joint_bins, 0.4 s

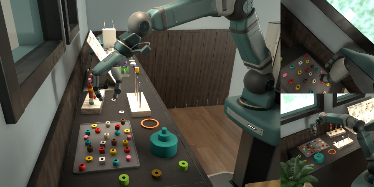R joints -3 25 79 39 7, 703 53 176, 0 7 -100, 100 -4 0, 16, tips 15 24 124, 16 66 125, 6 43 74. Torso joints 477. Base. Camera 802 690 454, -28 -88 -39, -95 31 0

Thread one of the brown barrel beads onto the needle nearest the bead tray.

126 159 92 132 134 39 128 127 128 128 130 128 128 128 129 128 128 128 128
